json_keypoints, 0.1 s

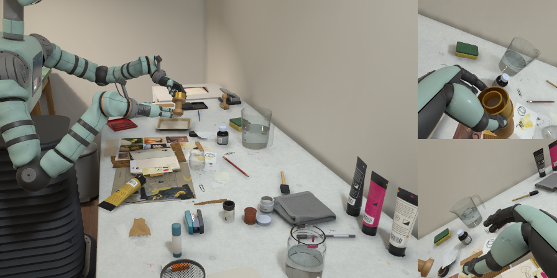R 521 -223 203, 47 81 -35, 83 -54 -13, 62, tips 13 2 105, 20 77 106, 5 76 105. L 625 15 181, 10 -88 -46, -88 -29 37, 28, tips 13 -12 105, 13 -66 106, 5 -38 53. Base. Camera 380 -1400 575, 24 90 -37, 97 -25 0
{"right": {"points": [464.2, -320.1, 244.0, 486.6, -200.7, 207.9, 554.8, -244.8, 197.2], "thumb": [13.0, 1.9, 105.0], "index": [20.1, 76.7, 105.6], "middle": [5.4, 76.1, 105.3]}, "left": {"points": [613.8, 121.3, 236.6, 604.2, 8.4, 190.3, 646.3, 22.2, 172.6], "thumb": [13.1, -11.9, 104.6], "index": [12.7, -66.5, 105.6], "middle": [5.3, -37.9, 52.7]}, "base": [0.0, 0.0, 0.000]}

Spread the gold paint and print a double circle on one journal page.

{"right": {"points": [465.1, -302.7, 227.3, 486.8, -178.9, 210.5, 556.1, -220.6, 194.7], "thumb": [13.0, 2.4, 105.0], "index": [20.0, 77.2, 105.5], "middle": [5.4, 76.5, 105.3]}, "left": {"points": [602.7, 126.3, 228.1, 600.1, 9.2, 197.5, 628.3, 16.8, 183.1], "thumb": [15.8, -33.9, 100.5], "index": [15.1, -43.7, 100.7], "middle": [5.4, -37.8, 52.8]}, "base": [0.0, 0.1, 0.000]}
